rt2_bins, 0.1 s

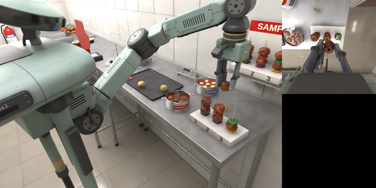R 556 -399 204, 0 1 -100, -29 -96 -1, 31. Base. Camera -48 -569 536, 62 59 -52, 64 -76 -10

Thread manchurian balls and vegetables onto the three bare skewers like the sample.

0 123 117 124 126 128 126 192 128 128 128
